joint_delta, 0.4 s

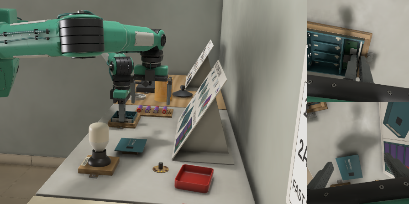R joints 101 50 -102 101 -84 85 -17, 594 -274 152, 0 0 -100, 92 -39 0, 110. L joints 87 6 -101 89 -93 79 -119, 532 -84 36, 0 1 -100, -39 -92 -1, 8. Torso joints 587. Camera 265 -1423 460, 27 93 -25, 96 -28 2

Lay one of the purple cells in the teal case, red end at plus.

L517507515501518517540501
